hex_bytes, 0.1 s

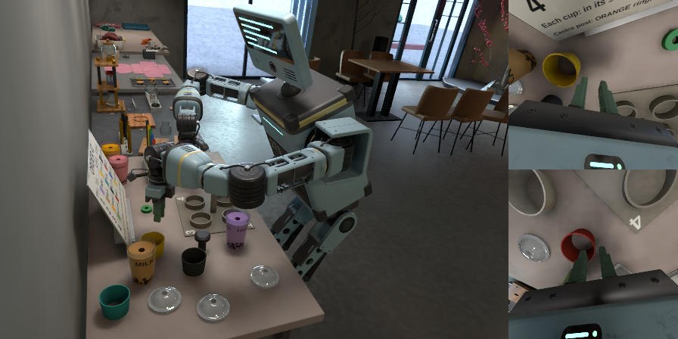R -196 699 1309, 3 100 9, -32 9 -94, 22. L -235 695 972, -1 100 -8, 14 8 99, 22. Base. Camera 784, 5 46 89, 99 -10 0

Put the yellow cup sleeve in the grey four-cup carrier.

800800800800800800CC47EB781810800800800CD9800800800
